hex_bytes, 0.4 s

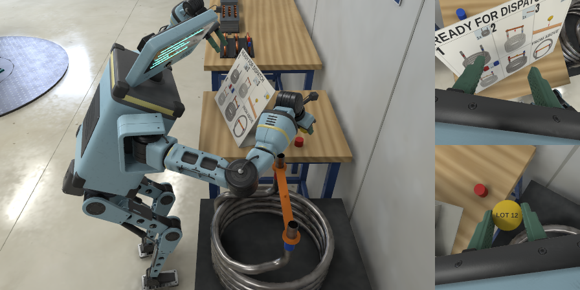R 314 828 1084, 43 82 38, 66 -1 -75, 40. L 4 688 1510, 56 79 -25, -41 0 -91, 66. Base. Camera 1027, -1 64 77, 100 2 0

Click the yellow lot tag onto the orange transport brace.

4BF88B4A46367EFA8DB9E80080080080080080066D800800800
